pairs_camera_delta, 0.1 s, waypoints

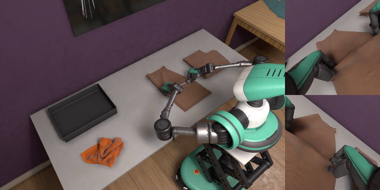R 369 -117 1657, -9 64 76, -66 -61 43, 4, tips 16 30 124, 22 50 125, 5 50 126, -13 47 122, -27 88 110. L 201 -21 1585, 8 53 84, 48 72 -50, 0, tips 16 -34 125, 22 -50 126, 2 -49 125, -13 -48 122, -28 -49 109. Base. Camera 1279, 0 -60 -80

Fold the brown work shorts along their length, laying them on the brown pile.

R: position x=+0 y=-11 z=-15 rotation rx=-0.1 ry=+0.1 rz=-0.1 grip=-4 thumb thumb_x=+5 thumb_y=+44 thumb_z=-22 index index_x=-4 index_y=-25 index_z=-14 middle middle_x=+1 middle_y=-14 middle_z=-9 ring ring_x=+0 ring_y=+0 ring_z=+0 little little_x=+0 little_y=+0 little_z=+0 | L: position x=-2 y=-8 z=-13 rotation rx=-0.4 ry=+0.0 rz=-0.2 grip=-1 thumb thumb_x=+5 thumb_y=-45 thumb_z=-25 index index_x=-4 index_y=+27 index_z=-14 middle middle_x=+4 middle_y=+11 middle_z=-7 ring ring_x=+0 ring_y=+1 ring_z=+0 little little_x=+0 little_y=-1 little_z=+0 | base forward=+1 left=+0 turn_left=+0.0
